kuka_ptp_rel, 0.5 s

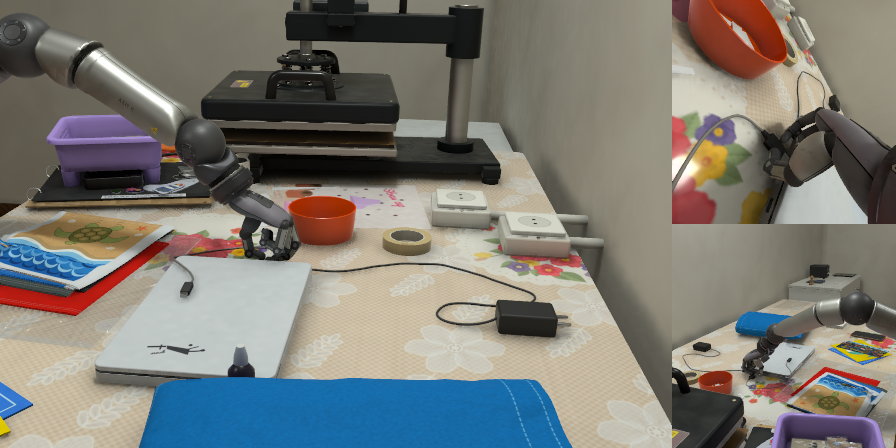R joints 120 16 -46 69 49 -24 -24, 536 -542 8, -5 -7 -100, 72 -70 1, 8, tips 17 23 92, 15 50 92, 5 38 53, -9 36 46. Torso joints 578. Camera 6 -1340 430, 59 73 -35, 78 -63 2

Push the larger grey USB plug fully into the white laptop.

PTP_REL {A1 0.40, A2 -0.30, A3 0.25, A4 0.85, A5 -0.03, A6 0.48, A7 -0.19}
GRIP(0.0)
